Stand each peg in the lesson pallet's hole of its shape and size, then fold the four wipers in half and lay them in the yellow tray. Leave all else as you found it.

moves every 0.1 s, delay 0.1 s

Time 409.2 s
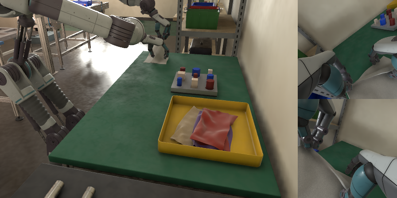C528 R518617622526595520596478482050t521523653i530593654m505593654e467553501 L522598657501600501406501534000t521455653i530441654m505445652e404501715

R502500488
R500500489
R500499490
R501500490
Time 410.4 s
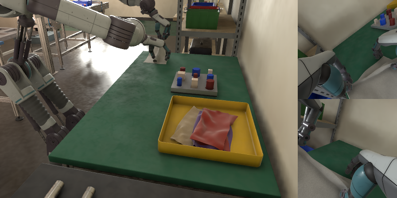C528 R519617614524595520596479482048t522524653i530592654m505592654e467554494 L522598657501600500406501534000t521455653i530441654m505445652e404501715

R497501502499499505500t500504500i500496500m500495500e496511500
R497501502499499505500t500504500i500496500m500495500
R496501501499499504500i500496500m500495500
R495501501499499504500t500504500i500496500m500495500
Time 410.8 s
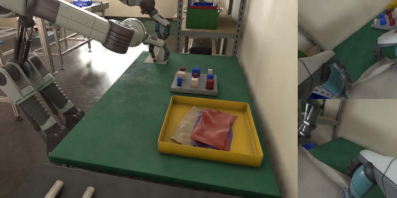C528 R517617614518597519598485484037t522529653i530587654m505586654e466557494 L522598657501600501406501534000t521455653i530441654m505445652e404501715

R495501501499499504500t500504500i500496500m500495500
R496501501t500504500i500496500m500495500
R497501501t500504500i500496500m500495500
Rt499504500i500496500m500495500
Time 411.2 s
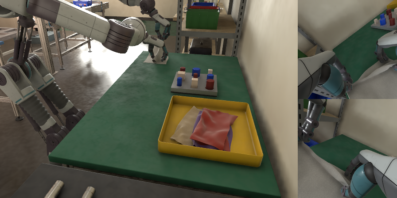C528 R515618615513597518598489485027t522534653i530582654m506579654e466557494 L522598657501600501406501534000t521455653i530441654m505445652e404501715

R499501500t499504500i500496500m500495500
Rt500504500i500496500m500495500
R499500500t500505500i500496500m500495500
Rt500505500i500496500m500495500
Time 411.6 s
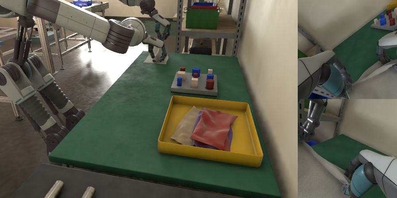C528 R514618615513597518598489485017t521538653i530577654m506573654e466557494 L522598657501600501406501534000t521455653i530441654m505445652e404501715

Rt500505500i500496500m500495500
Rt500505500i500496500m500495500
Rt500505500i500496500m500495500
Rt500505500i500495500m500495500
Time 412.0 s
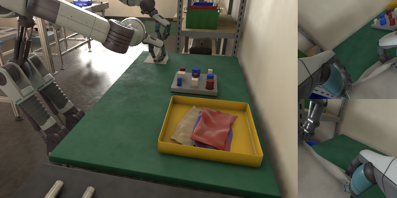C528 R514618615513597518598489485005t522544653i530573654m506567654e466557495 L522598657501600501406501534000t521455653i530441654m505445652e404501715

Rt500505500i500495500m500495500
Rt500505500i500495500m500495500
Rt500506500i500495500
Rt500505499i500494499
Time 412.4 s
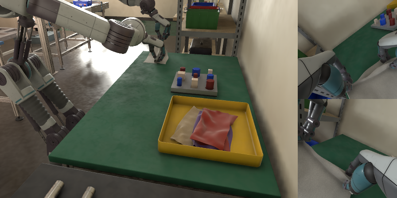C528 R514618615513597518598489485000t522547654i530569655m505563656e466557495 L522598657501600501406501534000t521455653i530441654m505445652e404501715

Rt500502499i500492499
Rt500510497i500494498m501496498
Rt501519494i499489496m501494497
Rt502529489i499484492m501491495
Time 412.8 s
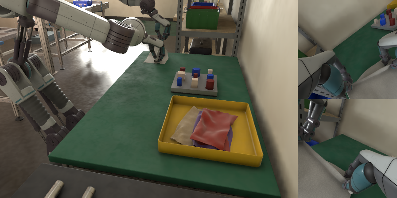C528 R514618615513597518598489485000t522546655i530565656m506561655e466557495 L522598657501600501406501534000t521455653i530441654m505445652e404501715

Rt503531488i499483492
hold
hold
Ri499481492
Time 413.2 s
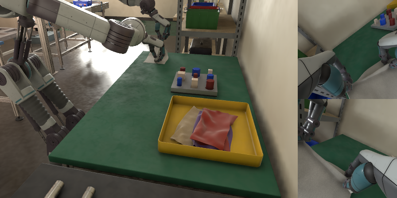C528 R514618615513597518598489485000t522550654i531567656m505561655e466557495 L522598657501600501406501534000t521455653i530441654m505445652e404501715

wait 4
R500497499 L500499500
R500494499499500501500 L500497500
R500489498498500501500 L500496500499500500500
R499485498496499501500 L500495500
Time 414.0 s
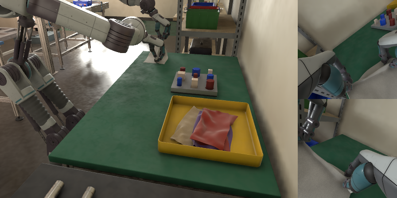C528 R514616614513598517598490485000t522550654i531567656m505561655e467555494 L522597657501600500406501534000t521455653i530441654m505445652e404501715

R499481497495499502500 L500494500500501499500
R499478496495499502500 L500492500
R498476496495499503500e505486502 L500492500499501499500
R498474496494499503500e505485503 L500491500499501499500
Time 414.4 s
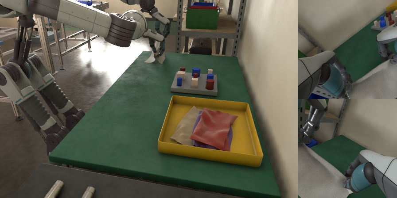C528 R513607612510599510599492487000t522550654i531567656m505561655e469549495 L523594657502600499406502535000t521455653i530441654m505445652e402500715

R498475496494499503500 L500491500
R498477496494499502500 L500492500500501499500
R499481496495499502500 L500493500
R499484497496499502500 L500494500499500499500
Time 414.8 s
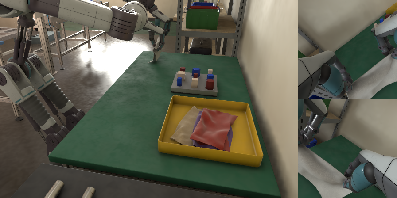C528 R512598610506600502599494489000t522550654i531567656m505561655e472542496 L523591657504600499407504536000t521455653i530441654m505445652e401499715

R500488497497499501500 L500496500
R500491498497500501500 L500497501500500499500
R500495498
hold
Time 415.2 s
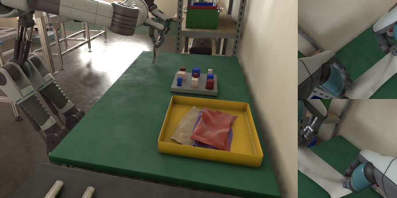C528 R512593609505600499599495490000t522550654i531567656m505561655e473539497 L523589657505600498407505536000t522454653i530441654m505445652e400498715

hold
hold
hold
hold
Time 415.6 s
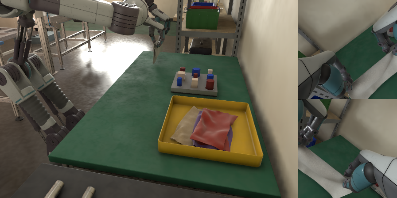C528 R512594609505600499599495490000t522550654i531567656m505561655e473539497 L523589657505600498407505536000t522454653i530441654m505445652e400498715

hold
hold
hold
hold
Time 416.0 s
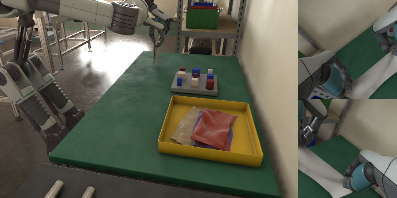C528 R512594609505600499599495490000t522550654i531567656m505561655e473539497 L523589657505600498407505536000t522454653i530441654m505445652e400498715

hold
hold
hold
hold
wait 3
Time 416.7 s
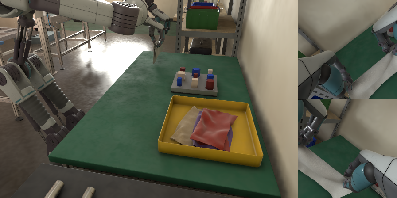C528 R512593609505600499599495490000t522550654i531567656m505561655e473539497 L523589657505600498407505536000t522454653i530441654m505445652e400498715

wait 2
R500498498 L500498499
R499495496 L499494497
R499491494 L499490494
R498488491 L498488492
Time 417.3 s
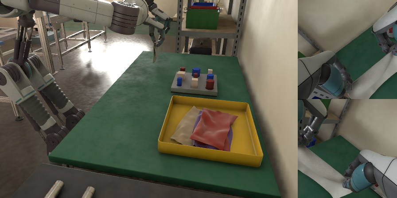C528 R512592608505600499599495490000t522550654i531567656m505561655e473538496 L522587656505600498407505536000t522454653i530441654m505445652e400498715

R498485488e501496486 L498486488
R497484484e501496483 L497485484
R496484479 L497485479
R496485474e503482473 L496486474
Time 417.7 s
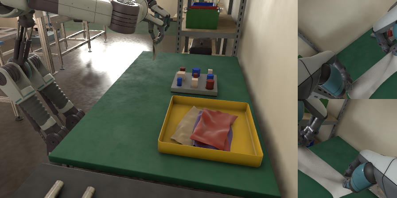C528 R511585602505600499599495490000t523550654i531568656m505560655e473535489 L521581649505600498407505536000t522454653i530441654m505445652e400498715

R495488470e503474469 L495488469
R494491467e500480466 L494492467
R493495465 L493495466
R493498465 L493497465
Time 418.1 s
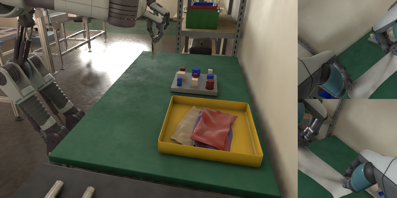C528 R508581588506600499599494490000t523550654i531568656m505560655e473528476 L519577636505600498407505536000t522454653i530441654m505445652e403500715

R494498465 L494498465
R494498465 L494498465
R494498465 L493498465
R494498465 L493498466
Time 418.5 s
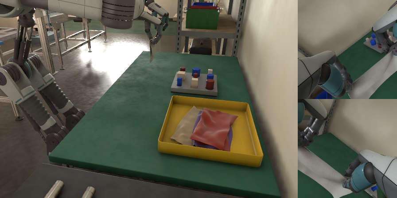C528 R505580574505600499599494490000t523550654i531568656m505560655e470527461 L516576621505600498407505536000t522454653i530441654m505445652e410504713

R493498465e489500465 L493498466
R493498465 L493498465
R494498465 L494498465500501500500
R494497465500499500500 L494498465
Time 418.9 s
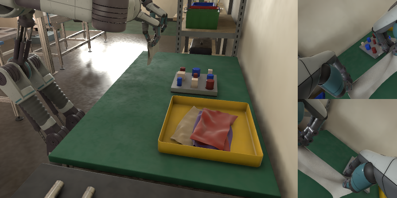C528 R503579559505600499599494490000t523550654i531568656m505560655e465526447 L513575607505600498407506537000t522454653i530441654m505445652e419510711

R493498465500499499500 L493498466500500499500
R493498465499500499500 L493498465
R493499465499500499500 L493498465500501499500e528514487
R494499465 L493499465500501499500
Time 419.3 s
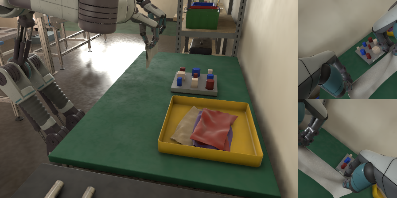C528 R500578545507600498599493491000t523550654i531568656m505560655e458524432 L510575592506600498407507537000t521454653i530441654m505445652e430517706

R494499465500500499500 L494499465
R494499465 L494500465500500499500
R494500465499500499500 L494499465500500498500
R494499465 L493499465
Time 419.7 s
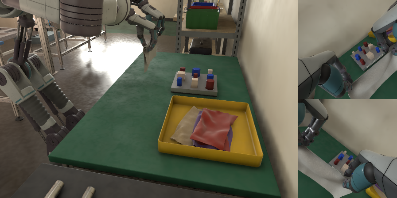C528 R497578530509600498599491491000t523550654i531568656m505560655e449523419 L508574577509600497407509537000t521454653i530441654m505445652e443524699

R494499465 L493500465
R494500465500500499500 L494500465500501499500e531515475
R494500465 L494500465500501498500e530514473
R494500465500500499500 L494499465e530515471
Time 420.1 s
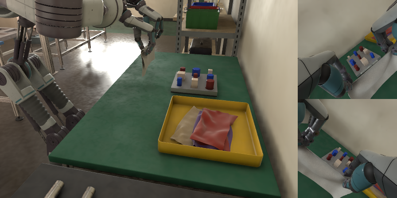C528 R495578515510599498599490491000t523550654i531568656m505560655e437521406 L505574563510599497408511537000t521454653i530441654m505445652e456531688

R494500465500500499500 L493500465e530516469
R494500465500500499500 L494500465500500499500e529516467
R494500465499499499500 L494500465500500498500e528515466
R494500464499500499500 L494500465e527514465
